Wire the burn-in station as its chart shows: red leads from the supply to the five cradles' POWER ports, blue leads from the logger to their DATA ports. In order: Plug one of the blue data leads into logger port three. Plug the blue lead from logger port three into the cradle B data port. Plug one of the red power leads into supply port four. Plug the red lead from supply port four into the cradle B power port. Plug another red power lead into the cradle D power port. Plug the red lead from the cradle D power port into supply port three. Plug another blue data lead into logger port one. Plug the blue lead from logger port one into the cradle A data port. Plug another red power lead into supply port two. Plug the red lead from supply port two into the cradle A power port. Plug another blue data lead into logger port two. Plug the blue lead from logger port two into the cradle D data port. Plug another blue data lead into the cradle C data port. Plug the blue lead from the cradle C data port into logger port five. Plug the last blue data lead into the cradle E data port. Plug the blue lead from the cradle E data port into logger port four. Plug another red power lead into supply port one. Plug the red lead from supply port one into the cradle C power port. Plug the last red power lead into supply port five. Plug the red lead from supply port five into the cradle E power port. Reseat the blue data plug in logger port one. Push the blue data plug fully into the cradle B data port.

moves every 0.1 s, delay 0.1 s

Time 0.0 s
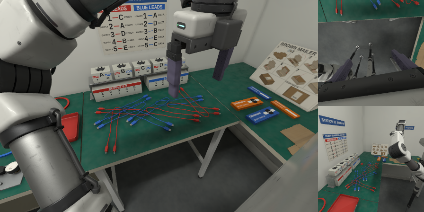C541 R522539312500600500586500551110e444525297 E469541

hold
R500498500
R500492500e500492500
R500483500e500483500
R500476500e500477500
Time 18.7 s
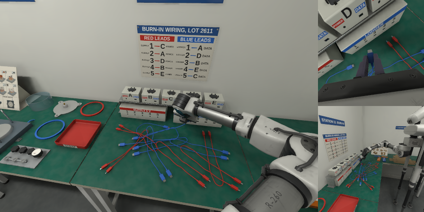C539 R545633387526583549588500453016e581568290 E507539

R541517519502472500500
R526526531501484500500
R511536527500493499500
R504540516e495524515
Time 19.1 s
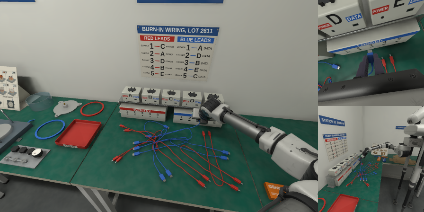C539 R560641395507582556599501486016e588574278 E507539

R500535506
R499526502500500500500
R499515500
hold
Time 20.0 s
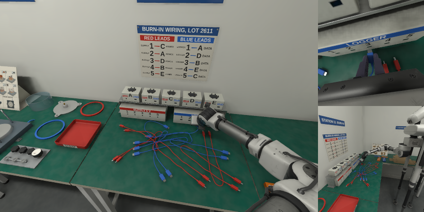C539 R561655398508583555599500486016e586584283 E507539

R501501511e494497512
R501501512
R502502513
R502502512
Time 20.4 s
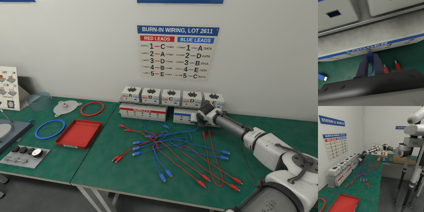C539 R562655402509585551599499484016e583583289 E507539

hold
hold
R502502509
R502502510
hold
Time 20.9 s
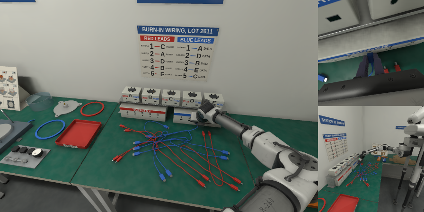C539 R562655403508586551599499485016e583583290 E507539

hold
R501501504
R500501499
R500500498
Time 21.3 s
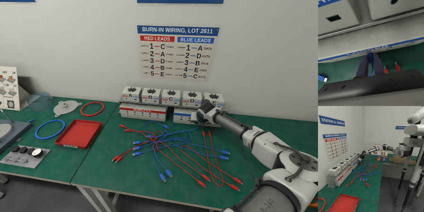C539 R562655402508586551599499485016e583583289 E507539

hold
hold
R500500499500500500514
hold
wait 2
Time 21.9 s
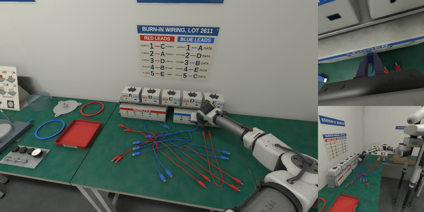C539 R562655402509585553599499484016e584583288 E507539

hold
hold
R500499498
R499490491
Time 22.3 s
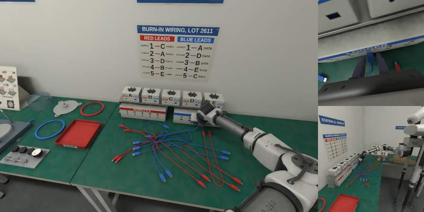C539 R562655402509585552599499484030e584583288 E507539

R498479483
R496469475e510478478
R493464470499503501500e509471477
R483464474497515503500e501471493
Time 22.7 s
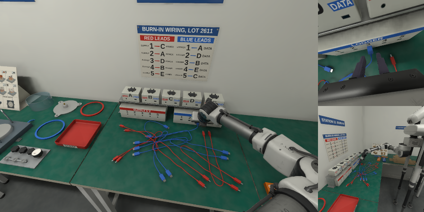C539 R561646394509585552599499484030e586578282 E507539

R472470482495527505500e492476513
R465482494495535507500e483486533
R465492503495538508500e477494543
R465498510496539509500e472501548
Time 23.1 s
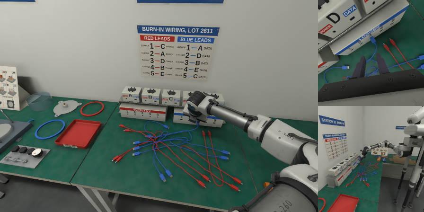C539 R549635388521589541584505446030e584568285 E507539

R466501512497539509500e470505546
R466503512498539509500e469507542
R466503512500539509500e468509539
R466503513502539509500e469511534
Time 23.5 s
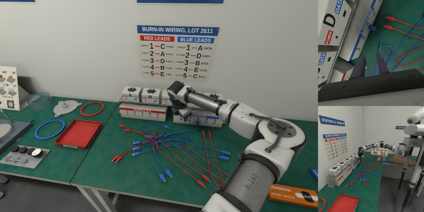C539 R535635393528593524541511409030e572570304 E507539

R466505513503538508500e470511529
R466510513504538508500e470512526
R467515513505537507500
R472528511505532505500
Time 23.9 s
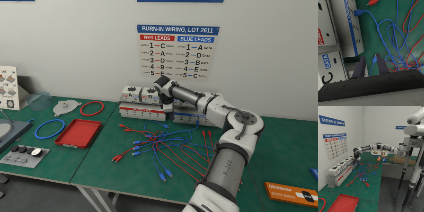C539 R521637398527595513485517403030e559574317 E507539

R478539509504525504500
R487538505502515502500e486521508
R495528502e494514502
R499514500e499506500
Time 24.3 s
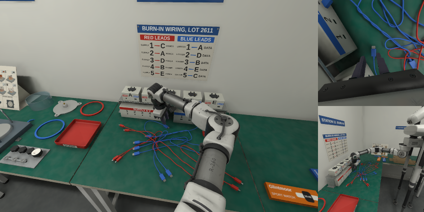C539 R513650401526596509456520412030e550583323 E507539

R500506499e502502498
hold
hold
R501509500501499500500
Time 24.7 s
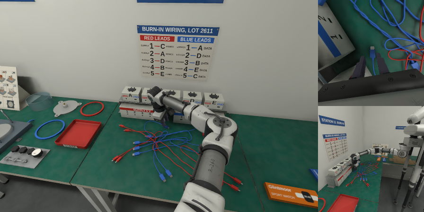C539 R513655401526596509456521413030e550586323 E507539

R501518500501498500500
R501521501500498501500
R501516502
R501509502
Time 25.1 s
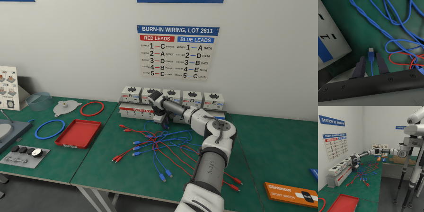C539 R513661402525596510458521412030e550589323 E507539

hold
hold
R500502500500500499470
hold
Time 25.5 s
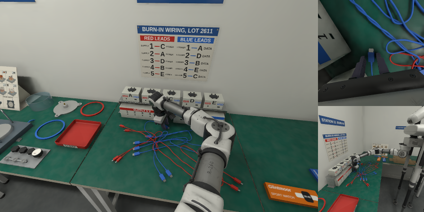C539 R513662402525596510458520412030e549590323 E507539

hold
hold
hold
hold
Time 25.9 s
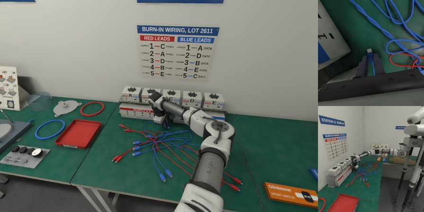C539 R513662402526596510458521412018e549590323 E507539

hold
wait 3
R501488500e502491500
R500472499e505484498
R499456497500498500500e507477497
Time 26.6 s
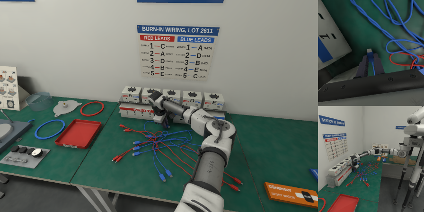C539 R513661402526596510458521412016e550589323 E507539

R498448496500495500500e508472497
R495446497500485500500e509471495
R490450497499473500500e509473493
R487461498499465500500e509479493
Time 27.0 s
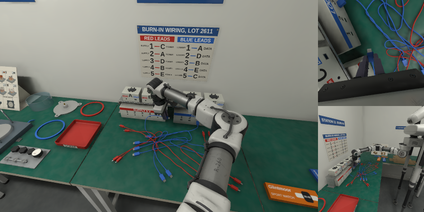C539 R512639400524596514472521406016e553579321 E507539

R486475499499462500500e509489493
R485484500499461500500e508494494
R485489500499460500500e507499495
R485491500499460500500e506501496
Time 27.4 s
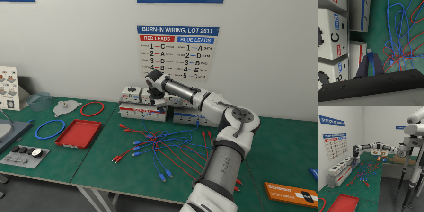C539 R506628400514596523526519405016e557572319 E507539

R485491501499460500500e504500497
R485492501499460499500e502499498
R486492501500460499500e501501499
R485493504500460500500e498504502
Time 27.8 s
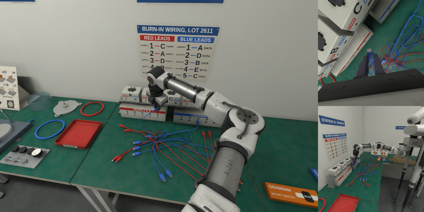C539 R499624400500597525574517435016e558572317 E507539

R487497508500461500500
R490506519501468501500
R495515529501478503500
R499517529501488503500
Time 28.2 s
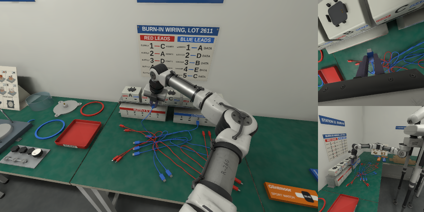C539 R494624406486597522596518479016e556575319 E507539

R502514523
R502507513
hold
hold
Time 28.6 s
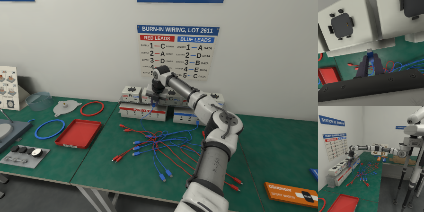C539 R495629414483596522597521485016e550580323 E507539

hold
R500500500499500498500
R500500501498500496500
R500500502498500495500
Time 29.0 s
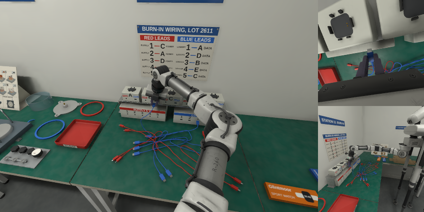C539 R495629414485597521597519485016e550580323 E507539

R501500501498500495500e491490505
R501501501498500495500
R500500501499500495500
R500501501498500495500
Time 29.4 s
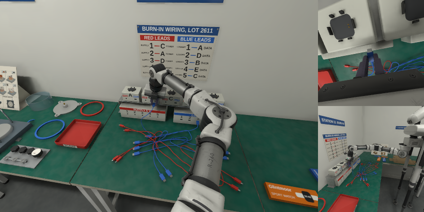C539 R495629415492598518598511485016e546576326 E507539

R500500502498500495500
R501500502498500495500
R501500501499500495500
R500500500
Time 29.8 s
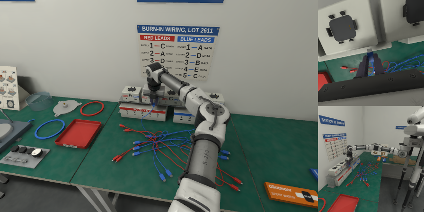C539 R495629415499599516599504485016e542575328 E507539

hold
hold
R501500504
R502501509499500499500
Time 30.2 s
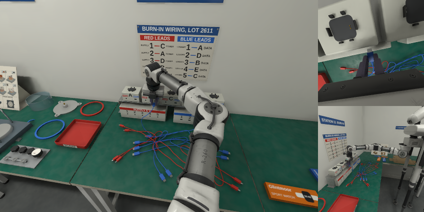C539 R495629415501599516599502485016e540574328 E507539

R501501511
R501501511
R502501511501500500500
R502501515
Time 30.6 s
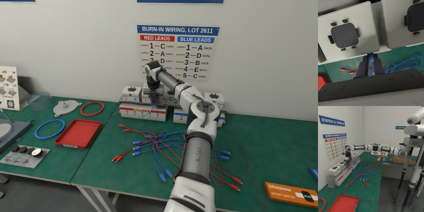C539 R496629419501599512599500485016e536575331 E507539

R502502515
hold
hold
hold
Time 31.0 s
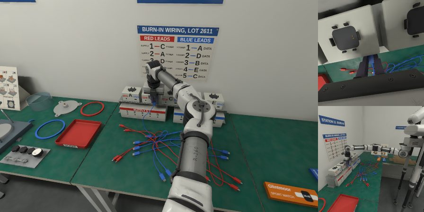C539 R496629420501599511599500485016e533575332 E507539

R501502505
R500501500
R500501498
hold
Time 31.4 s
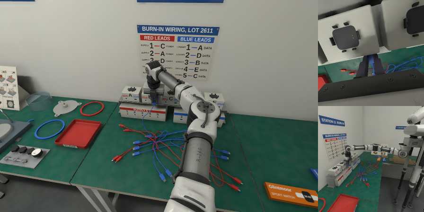C539 R496629419501599515599501485016e536575330 E507539

hold
hold
R499496494
R498490488e510492496
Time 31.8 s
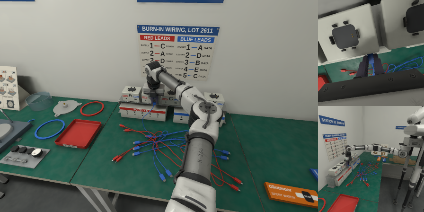C539 R496629418501599515599501485016e537575330 E507539

R498482490e508486495
R500479496e501489499
R500492502e496497502
R500509505e496504502
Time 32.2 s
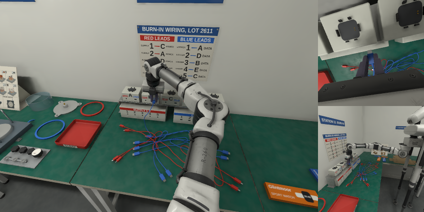C539 R496622415501599515599501485016e540572328 E507539

R500519504
R500519502
R500511500
hold
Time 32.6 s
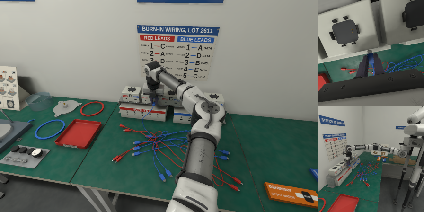C539 R495629417501599515599501485016e539574329 E507539

R501500500
hold
hold
R500499501502500499500
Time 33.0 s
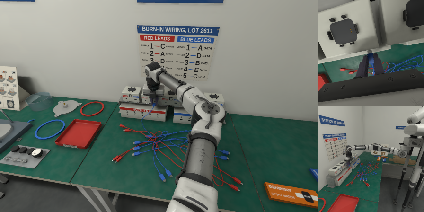C539 R496630417501599515599501485016e539575329 E507539

R500498503505500499500
R500498505505501499500
R501499506504501499500
R501500508
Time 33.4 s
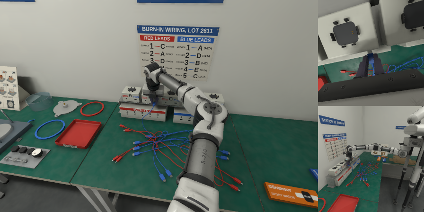C539 R496629418503598521599501484016e540575328 E507539

R501501509501500499500
R501501510
R502501511
R502502511
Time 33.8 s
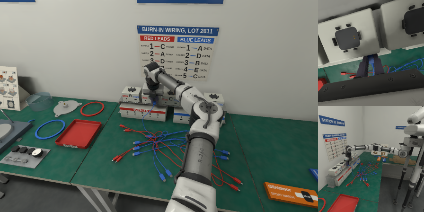C539 R496629421504598520599499484016e538575330 E507539

hold
hold
hold
R501501503
R500501499
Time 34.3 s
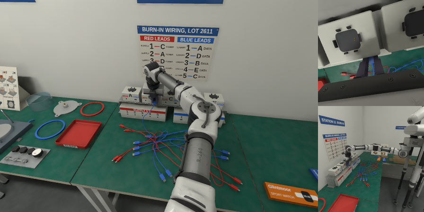C539 R496629421504598520599499484016e536575330 E507539

hold
R500501499
hold
hold
R500501499500500500510
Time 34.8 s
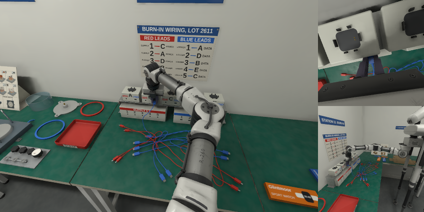C539 R496629421504597523599500484016e539575329 E507539

R500501499500500500507
hold
hold
hold
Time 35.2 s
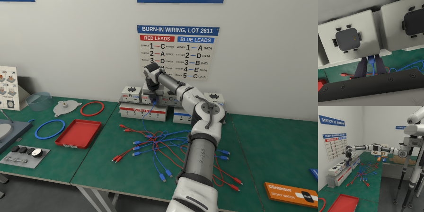C539 R496629421504597523599500484026e539575329 E507539

hold
R499497494e505493497
R498492483e515491492
R493487470500497500500e523491488
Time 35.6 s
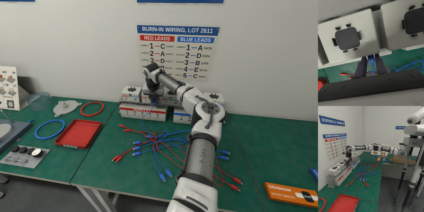C539 R496629420504597523599500484023e540574328 E507539

R486484460501492500500e528489484
R474489462504483500500
R461499473507472501500
R451509487509464502500
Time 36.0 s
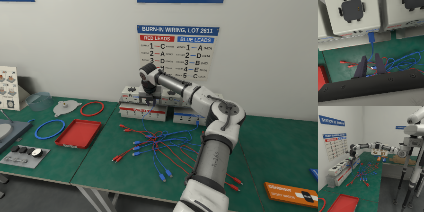C539 R490624406501597526600500496023e549570323 E507539

R449514496510461503500e498517503
R449515500510461504500
R450516501509461505500
R450521502508462507500
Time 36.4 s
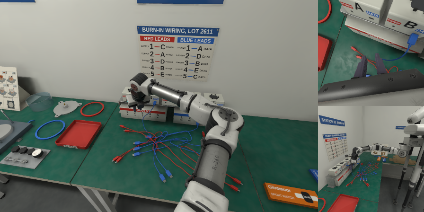C539 R469630402481592534587500549023e549578324 E507539

R451526503507462508500e484534506
R458535501506467507500e481534506
R470544501504476505500e481534504
R483543501502486504500
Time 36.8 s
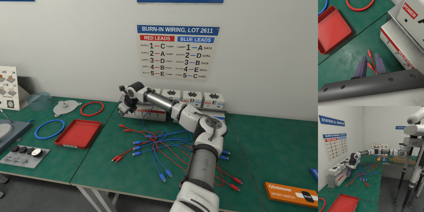C539 R449640403456586525550500586023e542591327 E507539

R493535500
R498522500
hold
R501502500
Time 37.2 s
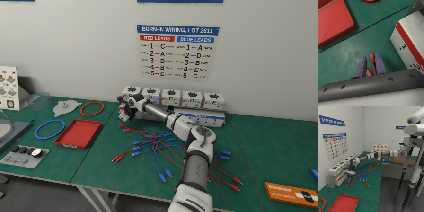C539 R444655403449584521539501592023e538601327 E507539

hold
hold
R500510500
R499519500501499500500
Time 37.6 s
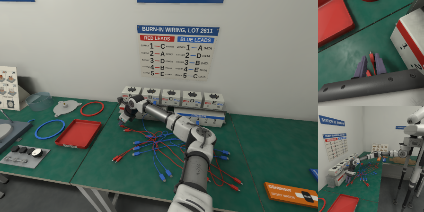C539 R445655403450584521539501592023e538602327 E507539

R499522500
R500517500e497506500
R500509500
R500503500
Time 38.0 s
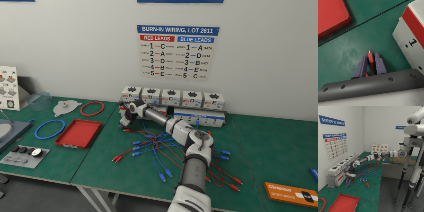C539 R444662403449584521538500592023e537606326 E507539

hold
hold
R500503500499500499477
hold
hold
